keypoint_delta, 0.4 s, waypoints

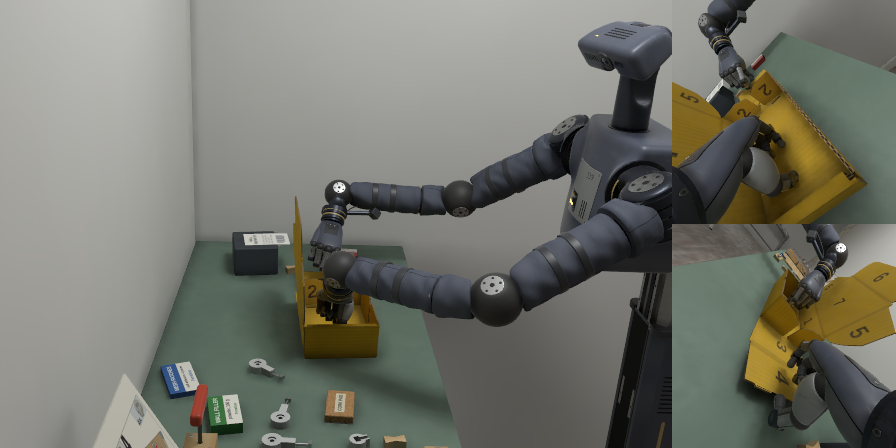R 9 808 1783, -18 97 -16, -4 -17 -98, 27, tips 17 19 106, 16 79 108, 6 43 75, -10 40 66, -22 40 60. L 41 810 1497, -5 100 0, 0 0 -100, 24, tips 15 -22 124, 14 -78 125, 7 -44 74, -10 -40 66, -22 -39 59. Base. Camera 1678, 1 35 94, 100 -4 0

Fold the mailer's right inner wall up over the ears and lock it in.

R496515489500501494500495486t499496502i500500500m500500499r500500500l500500500 L499524497502501517502500489t498496500i501500501m500500500r500499499l500500500 B500500499
